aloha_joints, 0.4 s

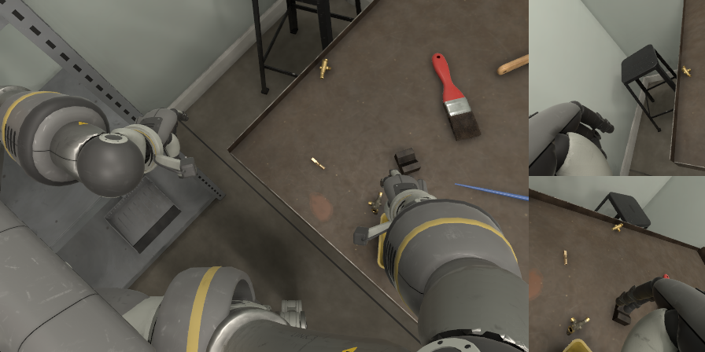R joints 34 146 -57 138 32 3 85, 394 -432 170, -16 0 -99, 99 0 -16, 81, tips 13 -11 103, 20 89 104, 5 89 105, -8 34 59, -18 32 53. L joints 126 5 -74 122 71 -115 108, 490 -95 302, 0 0 -100, -100 0 0, 61, tips 13 11 103, 13 -89 104, 5 -37 63, -8 -33 56, -18 -32 51. Torso joints 150. Camera 240 -333 875, 30 17 -94, -1 -98 -18
[2.196, 0.084, -1.286, 2.125, 1.232, -2.014, 1.892, 0.75, 0.013, 0.011, 0.103, 0.013, -0.089, 0.104, 0.005, -0.037, 0.063, -0.008, -0.033, 0.056, -0.018, -0.032, 0.051, 0.595, 2.550, -1.003, 2.410, 0.552, 0.050, 1.480, 1.00, 0.013, -0.011, 0.103, 0.020, 0.089, 0.104, 0.005, 0.089, 0.105, -0.008, 0.034, 0.059, -0.018, 0.032, 0.053, 0.150]

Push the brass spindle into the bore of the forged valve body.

[2.234, 0.082, -1.337, 2.115, 1.234, -1.941, 1.884, 0.61, 0.013, 0.002, 0.103, 0.013, -0.080, 0.103, 0.005, -0.037, 0.063, -0.009, -0.033, 0.056, -0.018, -0.032, 0.050, 0.605, 2.541, -1.012, 2.398, 0.528, 0.084, 1.457, 0.86, 0.013, -0.001, 0.104, 0.020, 0.076, 0.105, 0.005, 0.080, 0.105, -0.008, 0.034, 0.055, -0.018, 0.032, 0.051, 0.148]
